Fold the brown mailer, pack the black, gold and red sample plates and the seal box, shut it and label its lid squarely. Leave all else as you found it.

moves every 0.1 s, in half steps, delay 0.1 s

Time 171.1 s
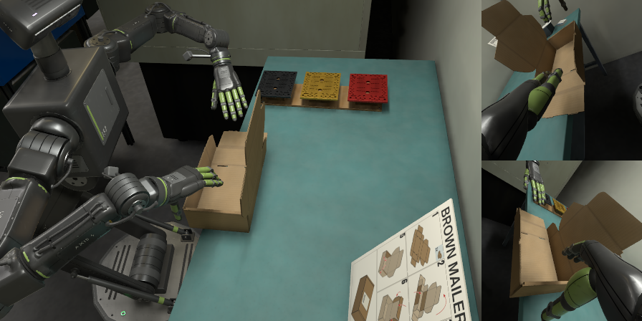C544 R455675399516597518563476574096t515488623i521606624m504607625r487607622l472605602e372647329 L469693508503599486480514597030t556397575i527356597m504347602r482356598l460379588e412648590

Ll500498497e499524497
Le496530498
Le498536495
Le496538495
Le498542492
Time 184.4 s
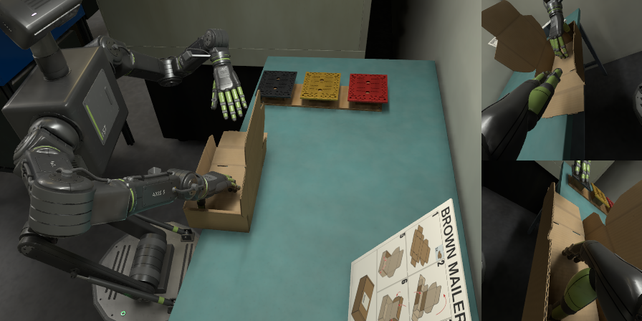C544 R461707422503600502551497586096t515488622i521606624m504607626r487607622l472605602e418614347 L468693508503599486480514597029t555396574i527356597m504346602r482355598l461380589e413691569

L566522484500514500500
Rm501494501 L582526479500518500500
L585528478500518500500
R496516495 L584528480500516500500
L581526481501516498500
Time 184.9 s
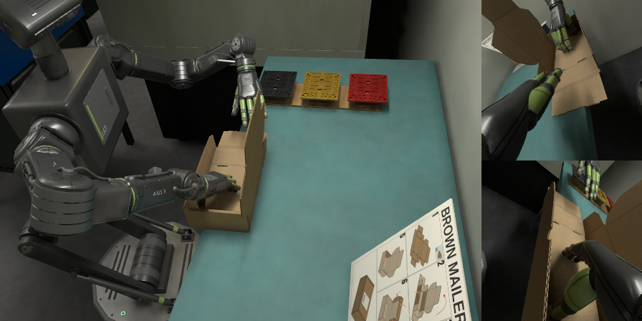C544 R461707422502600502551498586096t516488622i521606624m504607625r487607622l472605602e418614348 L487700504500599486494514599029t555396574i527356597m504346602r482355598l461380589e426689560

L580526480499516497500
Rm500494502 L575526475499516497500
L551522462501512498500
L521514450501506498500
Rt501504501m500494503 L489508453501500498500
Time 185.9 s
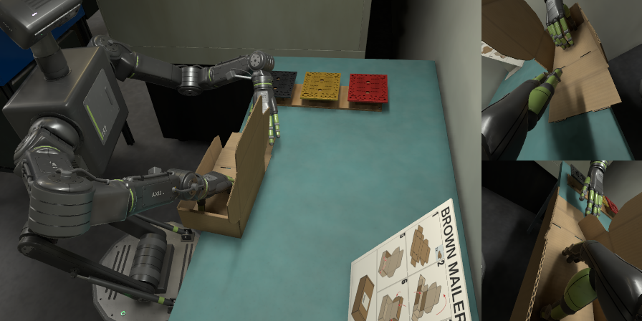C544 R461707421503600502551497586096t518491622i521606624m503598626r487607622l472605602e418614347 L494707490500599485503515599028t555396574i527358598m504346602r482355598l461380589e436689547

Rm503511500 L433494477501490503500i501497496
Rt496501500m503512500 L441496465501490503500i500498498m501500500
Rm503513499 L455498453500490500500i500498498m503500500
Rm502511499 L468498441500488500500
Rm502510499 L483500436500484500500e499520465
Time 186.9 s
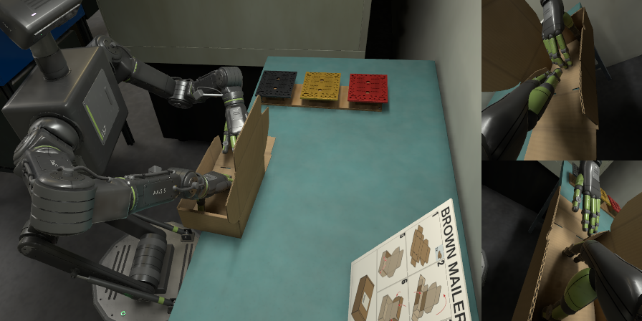C544 R461707422501600501551499586096t515491622i521606624m505612625r487607622l472605602e419614348 L477706472502599487485514598030t555396574i527355596m506347602r482355598l461380588e426699544

Rt498501500m499497501 L526500599500518500500
Rm499496501 L518500596500518500500m499500500
L490500581500512500500
Rm499495501 L457498565500508500500
Rm499494502 L429498554
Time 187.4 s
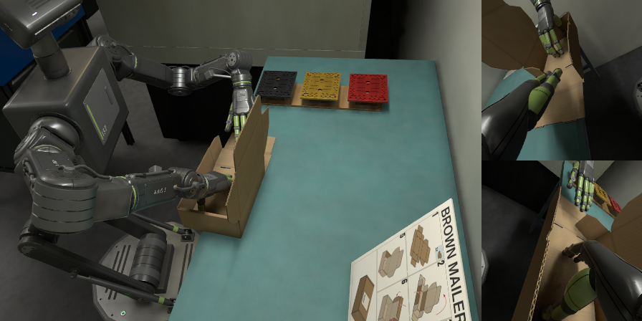C544 R461707422501600501551499586096t515490622i521606624m505611624r487607622l472605602e419613348 L479706496500599486498514599030t555396574i527355596m504346602r482355598l461379588e424694556

L413496546
Rm499493502 L407498540502502501500e419504551
Rt499503500m499492502 L406498535e418500546
Rm500491503 L405500523
Rt500503501m500490503 L411502508
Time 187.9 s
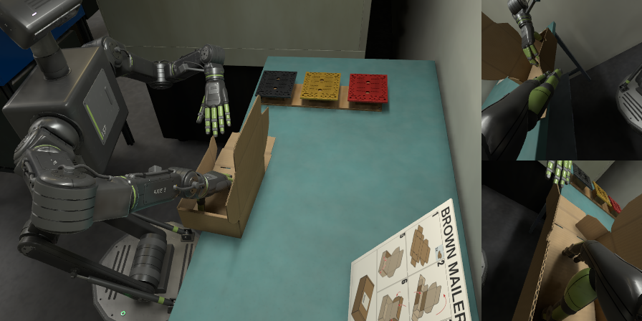C544 R461707422501600501551499586096t514490622i521606624m504610624r487607622l472605602e419614348 L455706508501599486501514599030t555396574i527355596m504346602r482355598l461379588e403695571

L433502481
Rm500489503 L462504456
Rt500503501m500489503 L495504447
Rm500488502 L520502452499502502500
L544498470
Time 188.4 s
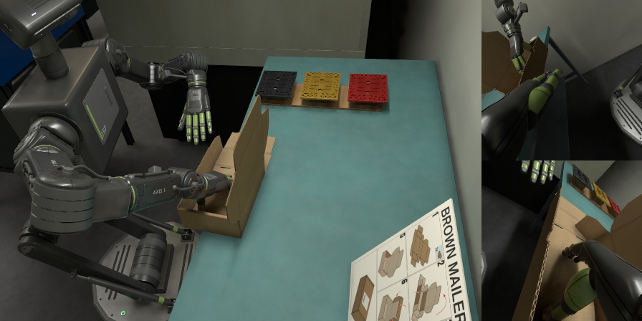C544 R461707422502600501551498586096t515489622i521606624m504610625r487607622l472605602e419614348 L443707500500599486501514599030t555396574i527355596m504346602r482355598l461379588e394696573

Rt501503501m500487502 L561496485500504500500
Rm500487502 L567496487e560504467
Rm500486502 L564494478500504500500
L559494468500504500500
Rm500486502 L552496460501504498500
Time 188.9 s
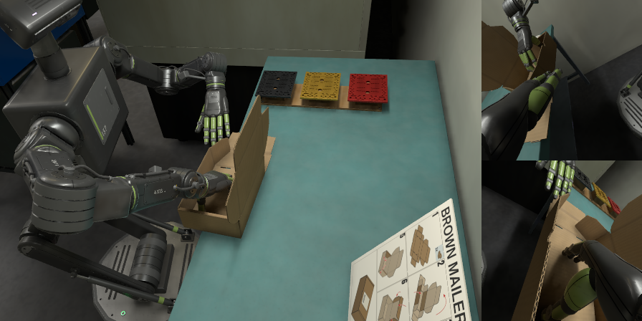C544 R461707422502600501550498586096t515488622i521606624m504609625r487607622l472605602e419614348 L459706495499599486505514599030t555396574i527355596m504346602r484356598l461379588e410698564

Rm500485502 L535498449498506499500r498499499
L519498437498506499500
L503498433501510498500
Rm499485502 L493498439501512498500
L492498461500508500500i500500499
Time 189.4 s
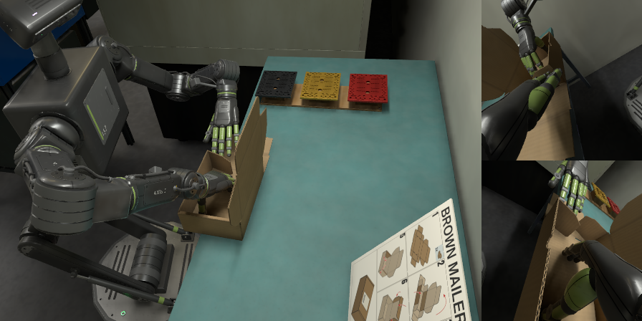C544 R461707422502600502551497586096t514489623i521606624m504600625r487607622l472605602e419614348 L465706480498599486512514598029t555396574i527356597m504347602r482355597l461379588e422698553

Rm500494502 Li501500500
Rm500496502 L496500498i501499499
Rm500497503 Li502499498
Rt502503500m500498503 Li502499498
Rm500500502 Li503498496
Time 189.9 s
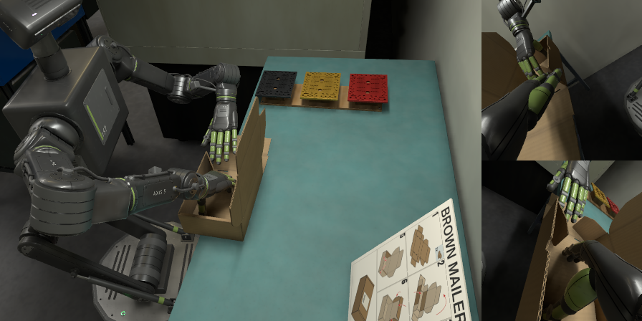C544 R461707422502600502551497586096t514489623i521606624m504600626r487607622l472605602e418614348 L465706477498599486514514598029t555396574i525357597m504346602r482355597l461379588e424698549

Rm500501502 Li503500498
Rm500501501 Ll499498497
Rm500502501
Rt503502501m500503501 Li503500500
Rm501504501
Rm501505501
Rm500506500 Li503500501
Rm500507500 Li504500501
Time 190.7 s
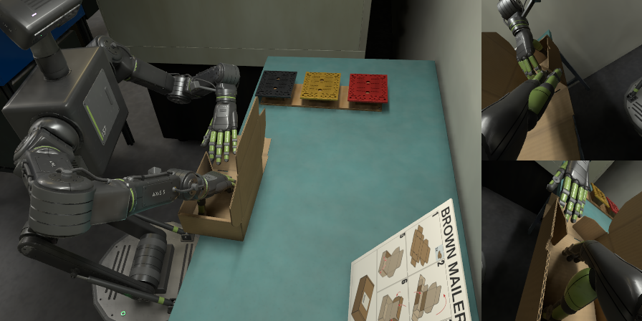C544 R461707422503600502551497586096t515490622i521606624m504601626r487607622l472605602e418614348 L465706476498599486514514598029t555396574i526357596m504346602r482355597l461380588e424698549

Rt503501500m500508500 Li503501502
Rm500509500
Rm500510500 Li503501501
Rm500511499
Rt504501500
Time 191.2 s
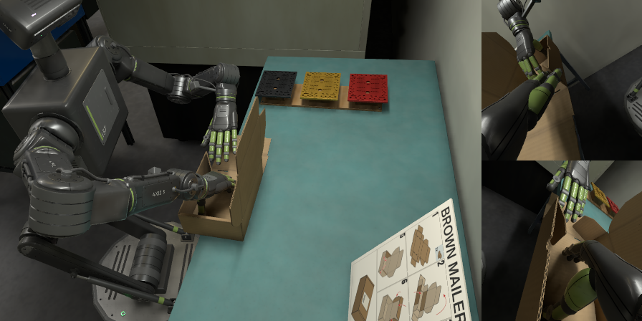C544 R461707421502600502551497586096t515491622i521606624m504603626r487607622l472605602e418614348 L465706476498599486514514598029t555396574i527357597m504346602r482355597l461380588e424698549

Rm500511499 Li503501501
hold
Rm500503501
Li502501502
Rm500501501
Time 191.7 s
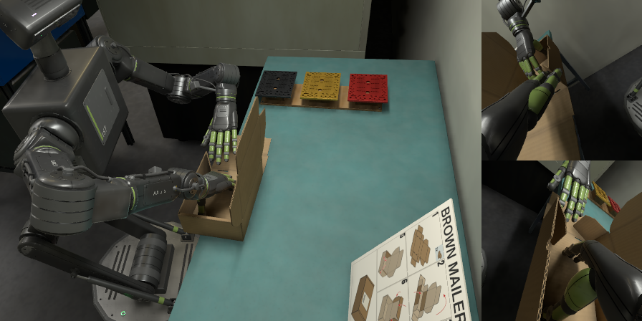C544 R461707421502600501550498586096t515491622i521606624m504611625r487607622l472605602e419613348 L465706476498599486514514598029t555396574i527357597m504346602r482355597l461380588e424698550

Rm500500501 Li502500500
Rt505501501m500499500
Rm500498500 Li502499499
hold
Rm500498501
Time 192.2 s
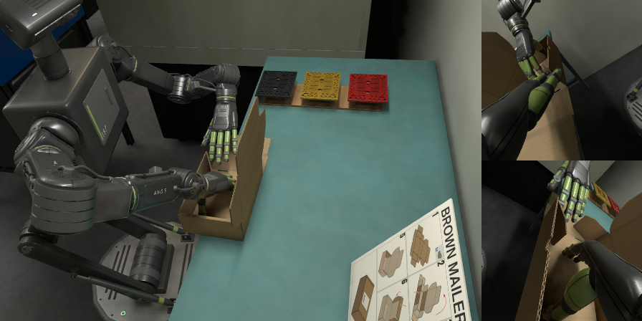C544 R461707422502600501550498586096t515489622i521606624m504610625r487607622l472605602e419613348 L465706477498599486514514598029t555396574i527357598m504346602r482355597l461380588e424698550

Rm500497501 Li502501501
Li502502502
Rm500496501
Rm500496502 Li502500500
Rm500495502
Li502498497
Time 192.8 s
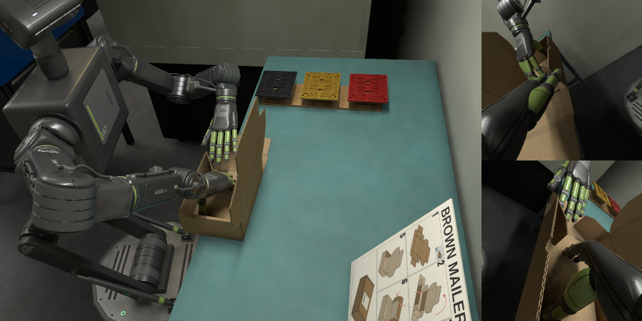C544 R461707422502600501550498586096t515489622i521606624m504609624r487607622l472605602e419613348 L465706477498599486514514598028t555396574i527358599m504346602r482355597l461379588e424698550

Rm500494502 Li502498496
hold
Rm500493502
Li501498497
Rm500492503 Li501497497
Rm500491503
Rt504502500 Li502497497
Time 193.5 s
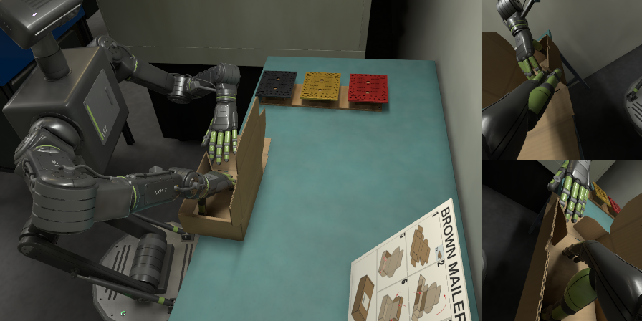C544 R461707422502600501550498587096t515489622i521606624m504609625r487607622l472605602e419613348 L465706477498599486514514598029t555396574i527357596m504346602r482355597l461379588e424698550

Li502499500
Rm500490502
Li502501501
Rt504503501m500489502 Li502501501
hold
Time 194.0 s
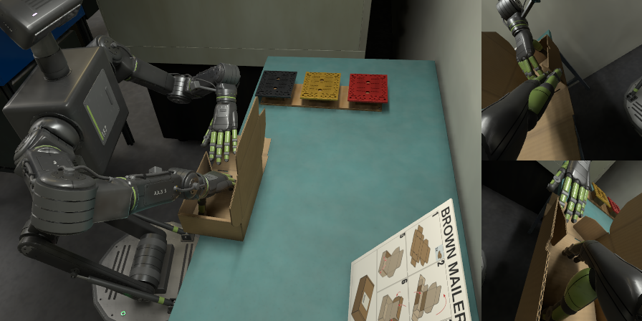C544 R461707422502600501550498587096t515489622i521606624m504609625r487607622l472605602e419614348 L465706477498599486514514598030t555396574i527355596m504346602r482355597l461379588e424698549

Rm500488502 Li502500499
hold
Li502501500
Rm500488502
hold
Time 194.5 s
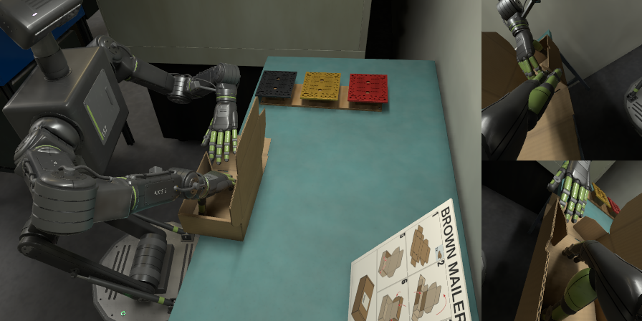C544 R462707422502600501550498587096t515488622i521606624m504608625r487607622l472605602e419614348 L465706477498599486514514598029t555396574i527356595m504346602r482355597l460379588e424698549

Rm500487502 Li502501501l500501501
Ll500498497
hold
Rm500486502
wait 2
Rm500485502
hold
Li503500501
hold
Rm500484502 Li503501502
Li502500501
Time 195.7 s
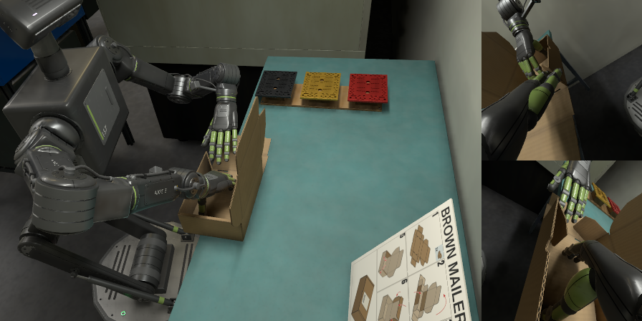C544 R462707422502600502550498587096t515488622i521606624m504608625r487607622l472605602e419614348 L465706477498599486514514598029t555396574i527356596m504346602r482355597l461379588e424698550

hold
Rm501484503 Li502499499
Li502500499
hold
Li502499499
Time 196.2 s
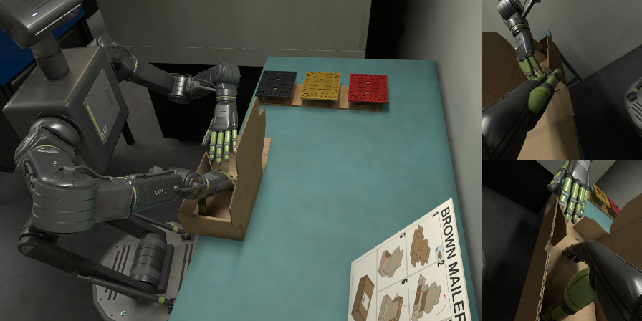C544 R462707422502600502550497587096t515488622i521606624m504607625r487607622l472605602e419614348 L465706477498599486514514598029t555396574i527356597m504346602r482355597l461379588e424698550

Li502500500l499498497
hold
Rm500484502 Li502499499
Li502500500
hold
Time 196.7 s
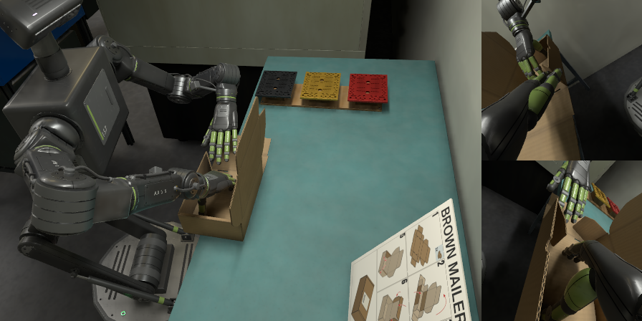C544 R462707422502600502550497586096t515488622i521606624m504607625r487607622l472605602e419614348 L465706477498599486514514598029t555396574i527356597m504346602r482355597l461380588e424698550

Li501499499
hold
Li501500500
Li501502502
hold
Li502501500
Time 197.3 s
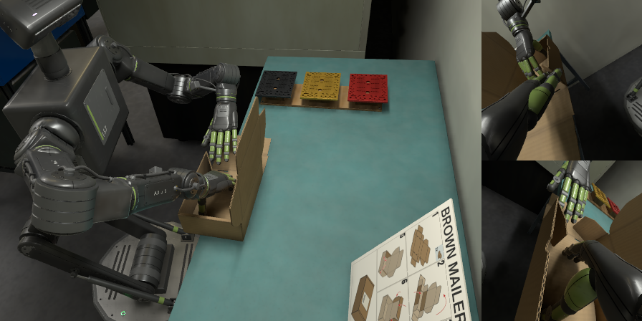C544 R462707422502600502550497587096t515488622i521606624m504607625r487607622l472605602e419614348 L465706477498599486514514598029t555396574i527357598m504346602r482355597l461380588e424698550

Li502499498
hold
Rm501483501
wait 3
Rm500486502
Rm500487502
Li502500500
Rm500488502
Rm500488503
Rm500489503
hold
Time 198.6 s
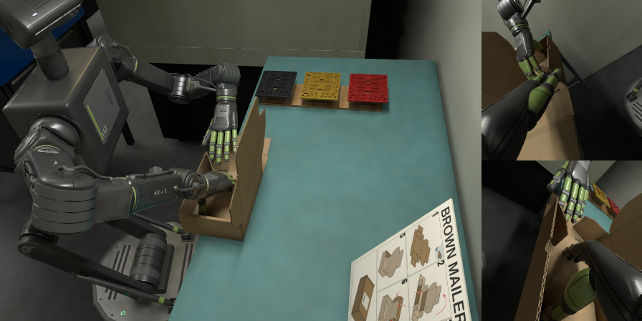C544 R462707422502600502550497587096t516488622i521606624m504604625r487607622l472605602e419614348 L465706477498599486514514598029t555396574i527357597m504346602r482355597l461380588e424698549

Rm500490502
Rm500490502 Li502499499
hold
Rm500491502
L503498506i502498499
Rm500492502 L519500536
L538502560500498500500i502499499
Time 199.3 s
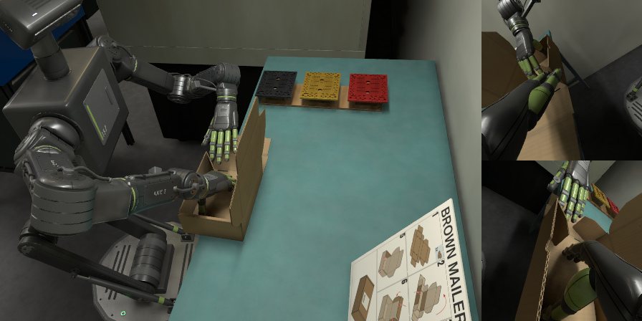C544 R461707422503600502550497586096t516489622i521606624m504605626r487607622l472605602e419614348 L466706478498599486514514598029t555396574i527356597m504346602r482355597l461380588e424698550

Rm500492502 L554502555500494500500i499500500
R494520494 L566500534500494500500i498501501
R495522493m500493501 L577500510501494498500
R493524492 L576502491501492498500
Rm500494501 L545500477500492500500
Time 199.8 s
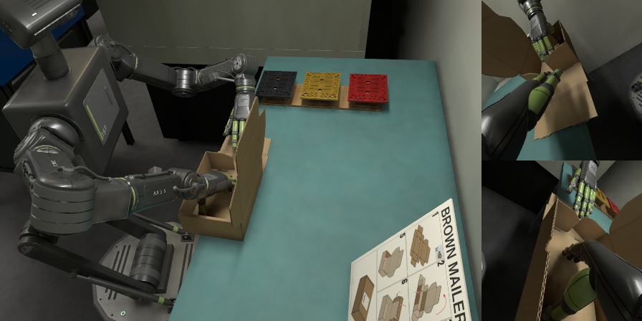C544 R462707422503600502550497586096t516489622i521606624m504604625r487607622l472605602e419614348 L483706487499599486509514599029t555396574i527357597m504346602r482355597l460379588e429693552

R493524492m500495502 L508498468500494500500
L478496458501492498500
L459496450501490498500e484524484
Rm500496502 L461498442500488500500
L473498437500486500500
